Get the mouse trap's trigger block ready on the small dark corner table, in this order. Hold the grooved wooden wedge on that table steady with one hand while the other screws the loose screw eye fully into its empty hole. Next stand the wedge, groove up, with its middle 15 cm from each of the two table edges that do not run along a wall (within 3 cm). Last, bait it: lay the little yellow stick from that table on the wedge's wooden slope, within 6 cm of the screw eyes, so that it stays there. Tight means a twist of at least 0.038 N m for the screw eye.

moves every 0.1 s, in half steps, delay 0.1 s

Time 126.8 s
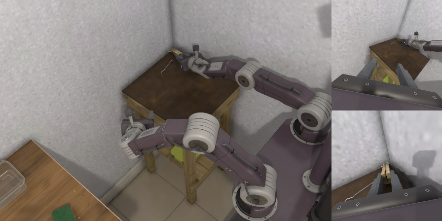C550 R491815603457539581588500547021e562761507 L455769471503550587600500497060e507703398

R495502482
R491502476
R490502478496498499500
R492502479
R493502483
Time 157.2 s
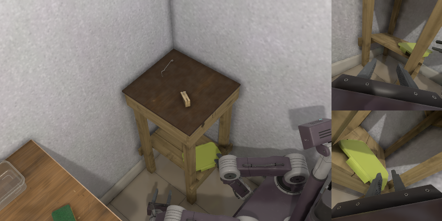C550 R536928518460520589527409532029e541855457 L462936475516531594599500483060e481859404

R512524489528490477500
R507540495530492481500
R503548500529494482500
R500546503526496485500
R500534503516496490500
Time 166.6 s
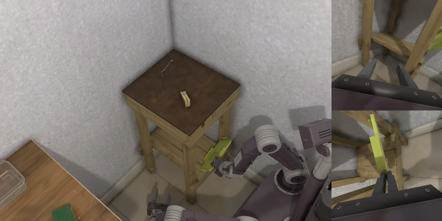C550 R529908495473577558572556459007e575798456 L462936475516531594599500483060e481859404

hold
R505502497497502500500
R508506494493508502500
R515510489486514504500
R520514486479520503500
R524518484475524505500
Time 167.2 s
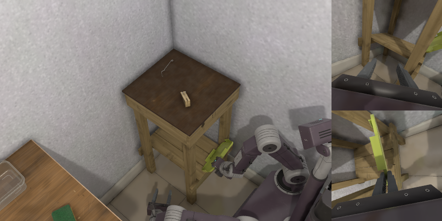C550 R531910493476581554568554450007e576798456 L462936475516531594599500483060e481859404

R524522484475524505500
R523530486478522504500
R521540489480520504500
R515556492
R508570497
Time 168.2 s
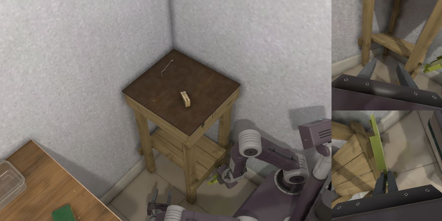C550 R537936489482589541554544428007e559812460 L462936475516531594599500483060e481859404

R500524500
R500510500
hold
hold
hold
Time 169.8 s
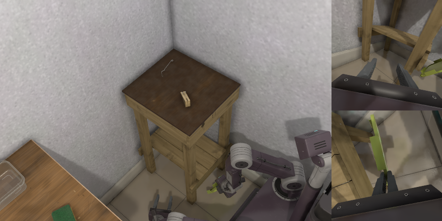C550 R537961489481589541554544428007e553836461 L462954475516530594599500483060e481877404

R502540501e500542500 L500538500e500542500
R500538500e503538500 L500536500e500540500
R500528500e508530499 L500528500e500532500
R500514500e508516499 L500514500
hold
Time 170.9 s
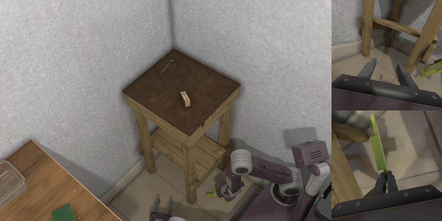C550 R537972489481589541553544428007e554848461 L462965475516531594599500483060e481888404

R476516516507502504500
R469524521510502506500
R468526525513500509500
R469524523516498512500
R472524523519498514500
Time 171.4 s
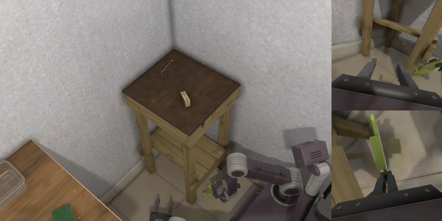C550 R530977493478585547551551431007e550855461 L462965475516531594599500483060e481888404

R473524524522498517500
R473526524521498518500
R473526524521498518500
R472526526521496518500
R469526529522496517500
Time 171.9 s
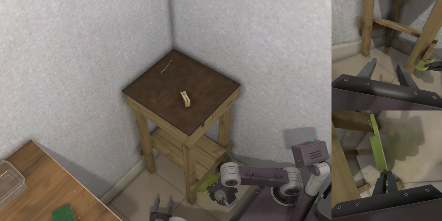C550 R522984500465570563543571444007e543875458 L462965475516531594599500483060e481888404

R468526530522498517500
R470524532520498517500
R471522536518494516500
R472522542517494514500
R470520546515494513500
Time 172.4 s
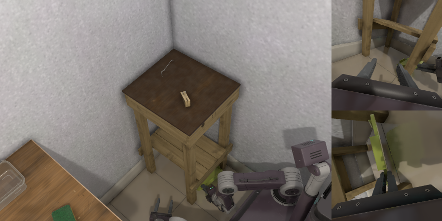C550 R514991509454552572533585460007e542894461 L462965475516531594599500483060e481888404

R471516549514494512500
R472510550511494509500
R472508550508496509500
R472508550506498508500
R474508551506498508500
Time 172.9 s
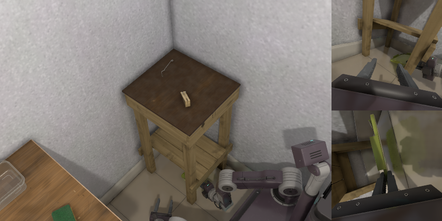C550 R507995522447540575526592470007e545905471 L462965475516531594599500483060e481888404

R474506551506496508500
R474504551506496505500
R474504551505496504500
R472502553503496505500
R474502551503496505500
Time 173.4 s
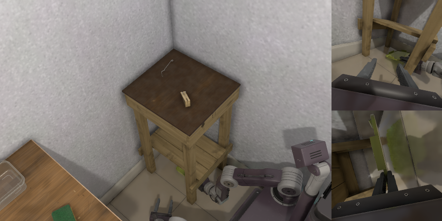C550 R500997536443533575522594475007e550913481 L462965475516531594599500483060e481888404

R474500551502496504500
R478500547
R480500541500498503500
R485498529
R491500519502498501500
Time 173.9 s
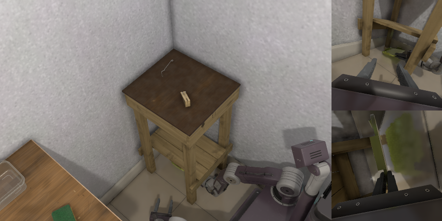C550 R494998547441530575520595477007e555918486 L462965475516531594599500483060e481888404

hold
hold
hold
R496498505
R492500509
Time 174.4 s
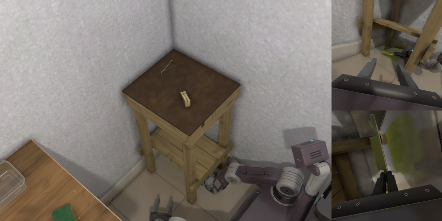C550 R493998549440529574519596478007e556919487 L462965475516531594599500483060e481888404

R488500514
R486500517
R484500518
R486502517
R487500515
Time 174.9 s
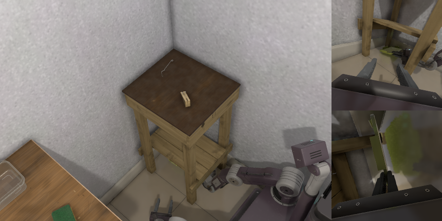C550 R489999554440529574519596478007e559924487 L462965475516531594599500483060e481888404

R491500511
R493498508
R496498505
hold
hold
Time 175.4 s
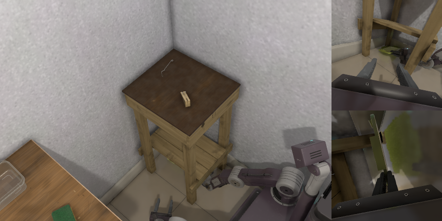C550 R487999556440529574519596478007e561927487 L462965475516531594599500483060e481888404

R500498500
hold
hold
R497498503498502499500
R495500506
R496502505
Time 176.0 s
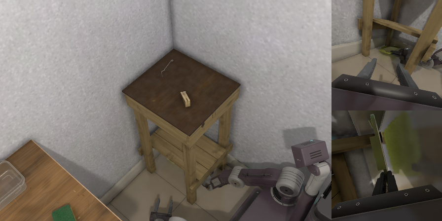C550 R487999556440530574520595477007e561928486 L462965475516531594599500483060e481888404

R499502502
hold
hold
hold
R501498498
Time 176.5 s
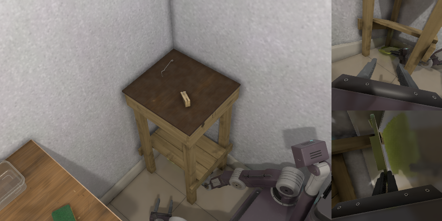C550 R487999557441530575520595477007e562930485 L462965475516531594599500483060e481888404

R503498497
R504498495
R504498495
R503498497498500499500
hold
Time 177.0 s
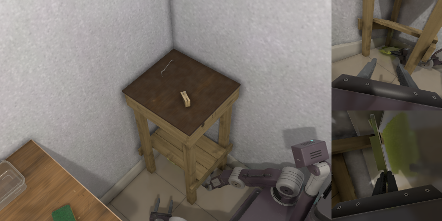C550 R488999556441530575520595477007e561929486 L462965475516531594599500483060e481888404

hold
hold
hold
R501494498
R500490500
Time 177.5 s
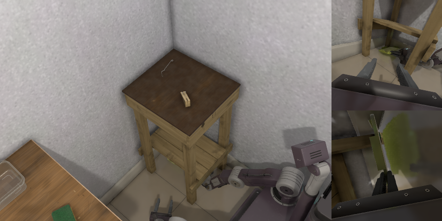C550 R488999556441531574521595477007e561928486 L462965475516531594599500483060e481888404

R499490502
R496494505
R496498505
R497498503
R499500502
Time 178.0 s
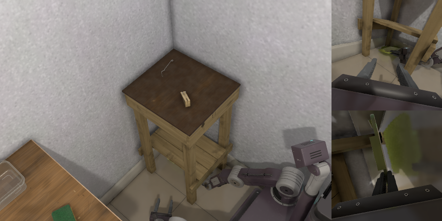C550 R487999556441531574521595476007e560927487 L462965475516531594599500483060e481888404

R500504500
R500504500
R500502500
R500500500
hold
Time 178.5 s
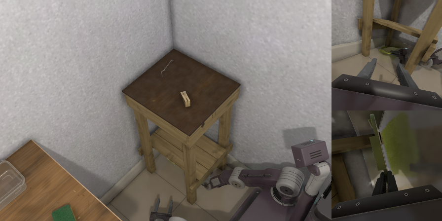C550 R487999556441531575521595476007e562929486 L462965475516531594599500483060e481888404

R503498497
R507498495
R508498494
R507498495
R504498495
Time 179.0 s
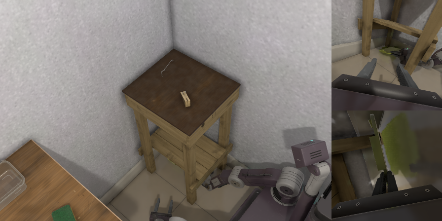C550 R488999555441531574521595477007e561927486 L462965475516531594599500483060e481888404

hold
hold
hold
R500492500
R499488502
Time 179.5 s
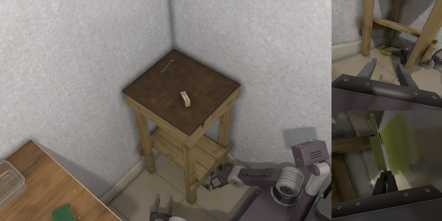C550 R488999555441531574521595477007e560927486 L462965475516531594599500483060e481888404

R496490505
R495496506
R495498506
R495498506
R497500503
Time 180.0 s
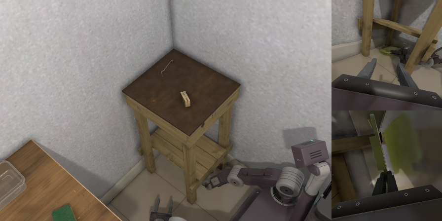C550 R487999556441531574521595476007e560926487 L462965475516531594599500483060e481888404

R499504502
R498504499
R498504499
hold
R501500498
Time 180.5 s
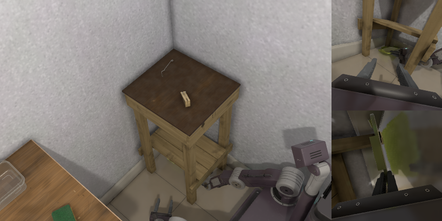C550 R487999556441531574521595476007e562929486 L462965475516531594599500483060e481888404

R505498497
R509498492
R511496491
R511496491
R508498494
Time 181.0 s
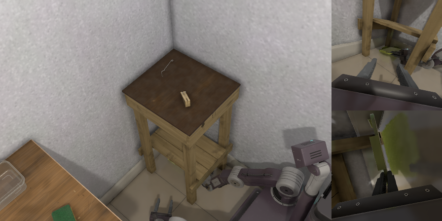C550 R489999555441531574521595476007e560926487 L462965475516531594599500483060e481888404

R505498497
R503498497
R501498498
hold
hold
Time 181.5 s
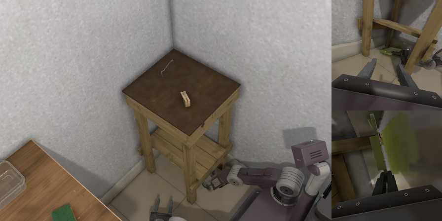C550 R489999554441531574521595476007e559925487 L462965475516531594599500483060e481888404

R492496509502498504500
R487494515
R492498512502498501500
R498502506
R499504502
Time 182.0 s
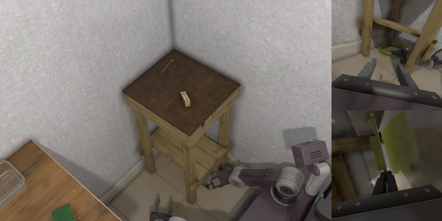C550 R488999556440530574520595477007e562929487 L462965475516531594599500483060e481888404

hold
R500500497
hold
R501498493
R501498490
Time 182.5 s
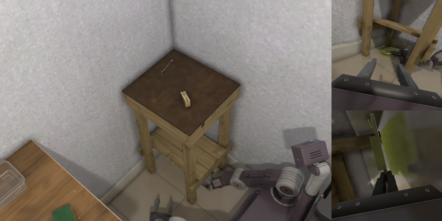C550 R487999556440530574520595478007e563931486 L462965475516531594599500483060e481888404

R499498489
R498498487
R499498489
R499498492
hold
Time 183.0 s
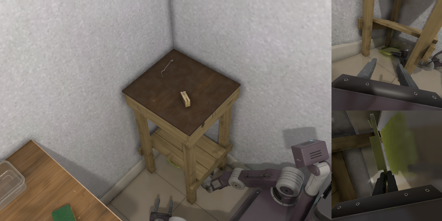C550 R487999553439530574519595478007e561929485 L462965475516531594599500483060e481888404

hold
R501498498
hold
hold
hold
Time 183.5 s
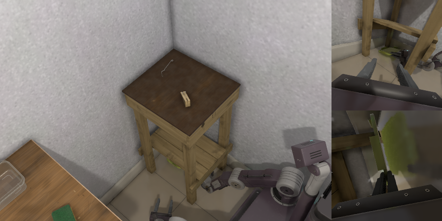C550 R487999553439530574520595478007e561929485 L462965475516531594599500483060e481888404

hold
R500492503
R499488504497502500500
R499486513
R500492518499502502500
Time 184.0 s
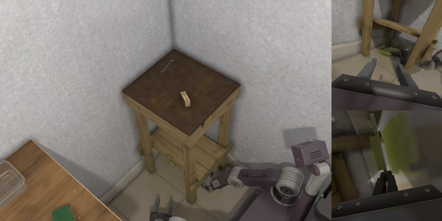C550 R487999554440531574519595476007e560926486 L462965475516531594599500483060e481888404

R499494520
R498496511500502500500
R499502504
R499506502
R500506500
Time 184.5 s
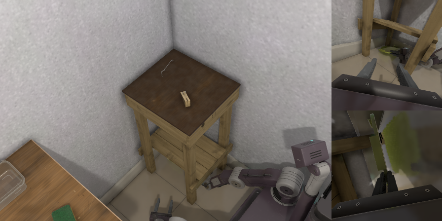C550 R487999557441531575519595476007e562930486 L462965475516531594599500483060e481888404

R500502500
R500500497498498499500
R501500496
R502498491
R501498487
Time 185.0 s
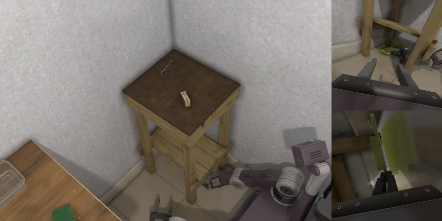C550 R487999556441532574520595475007e562929486 L462965475516531594599500483060e481888404

R500496484
R502496483
R500496482
R500496482
R500496484
